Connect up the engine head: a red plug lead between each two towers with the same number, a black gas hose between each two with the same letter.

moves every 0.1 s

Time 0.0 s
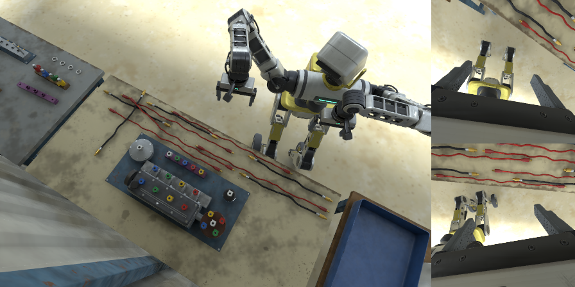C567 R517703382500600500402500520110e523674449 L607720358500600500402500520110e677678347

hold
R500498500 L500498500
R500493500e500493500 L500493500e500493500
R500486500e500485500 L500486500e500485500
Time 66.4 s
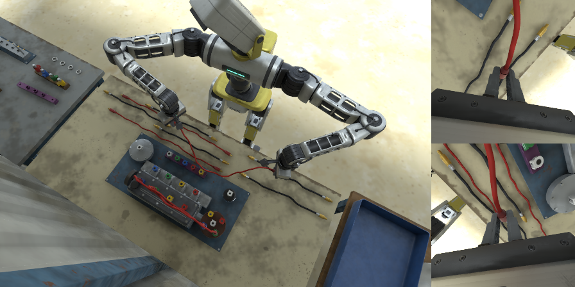C567 R453753383497600504423500436014e403690429 L563755327495600501514500599014e633694352

R502487467486507490500 L474488487502491516500
R501489465486508490500 L473489485501491516500
R500490463486508491500 L471490483500491516500e496496497
R500491461486508492500e500500499 L469492481500490515500e494494494
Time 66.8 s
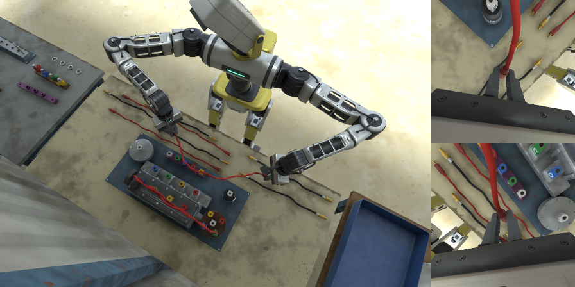C567 R454747365512597481415500447014e402691432 L550749319468595499499500600014e632693351

R500492458486509492500 L467493480499490515500
R500494455486509492500 L464495478499489515500
R499496452485509493500 L461496476498489514500
R499496448485510494500 L457496474497488514500
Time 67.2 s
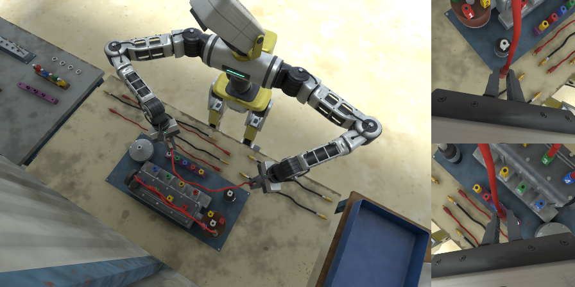C567 R454745345518589459409500460014e403692429 L533747309450586491482500598014e627692346

R499497446485510494500e507506477 L455497472497488513500
R500498445486510495500e508506475 L454499471496488512500
R499500444486510496500e510508472 L453500471496488512500
R499502445487510497500 L453502471496488511500
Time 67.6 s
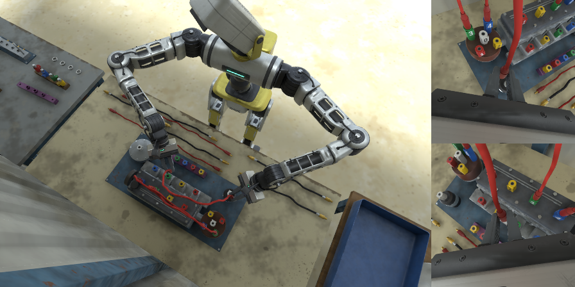C567 R453744321517577439404500474014e406695418 L513746297438575476464500593014e615692336

R498503447488509497500 L454504471496489509500
R498506452490508498500 L459506473496490507500
R497508460491507499500 L466508477496491506500e469507487
R496509473494505500500 L478509483497493504500
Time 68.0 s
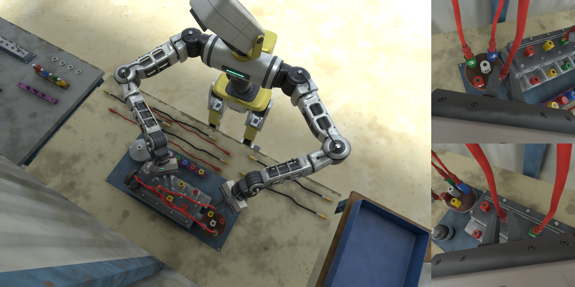C567 R452747302511567427401500485014e413701407 L497749286435567464452500588014e600695329

R496508484497503500500 L488508489499496502500
R498505493499502500500 L495504494
hold
L500501500
